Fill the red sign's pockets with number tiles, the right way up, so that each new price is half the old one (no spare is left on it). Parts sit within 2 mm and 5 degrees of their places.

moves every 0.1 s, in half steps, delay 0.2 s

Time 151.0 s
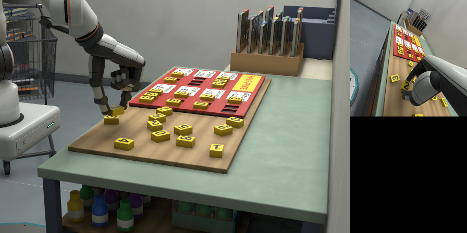C519 R465597547501600503570497572019t522538676i521593678m510562592r486559582l469558574e381499591

R524494582500532498500
R524494582500530498500
R524494582500528496500
R524496582500524496500
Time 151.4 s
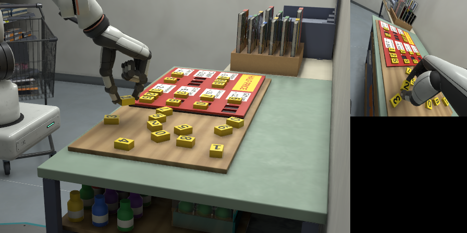C519 R470595564502600502586498552019t521538676i521593678m510563591r485560582l469559574e370496605

R524498582500522498500
R524498582500520498500
R522498582500518496500
R522500582500516496500
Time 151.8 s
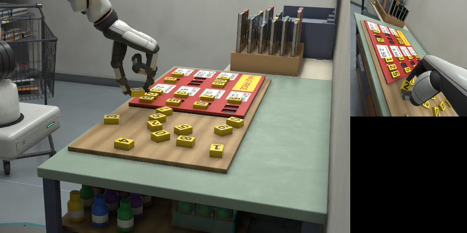C519 R476595584502600501595498532019t521538676i521593678m510563591r485560582l469559574e360497612

R524502582500516498500
R524500582502514498500
R524502582502514498500
R524502580500512498500
